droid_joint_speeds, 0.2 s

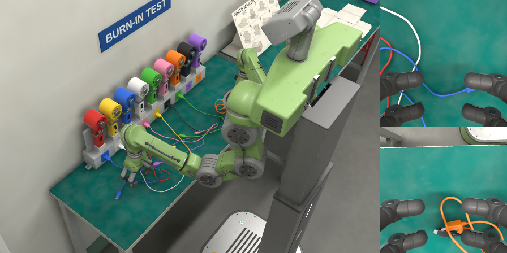R joints 27 -22 45 89 115 152 -1, 367 -350 71, -4 0 -100, 0 100 0, 34, tips 18 -25 131, 18 25 131, -18 25 130, -18 -25 130. L joints 22 -17 54 78 115 154 2, 427 337 110, 0 0 -100, 0 100 0, 38, tips 18 27 131, 18 -27 131, -18 -27 130, -18 27 130. Torso joints 749. Base. Camera -345 1065 1531, 40 -55 -73, -79 -61 3

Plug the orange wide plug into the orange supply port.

[0.03, 0.21, -0.44, 0.07, 0.32, -0.37, 0.31, 0.78, 0.000, 0.000, 0.000, 0.000, -0.011, 0.000, 0.000, -0.011, 0.000, 0.000, 0.011, 0.000, -0.01, -0.01, 0.01, 0.00, -0.01, 0.00, 0.00, 0.70, 0.000, 0.000, 0.000, 0.000, 0.000, 0.000, 0.000, 0.000, 0.000, 0.000, 0.000, 0.000, 0.000, 0.000, 0.000, 0.00]
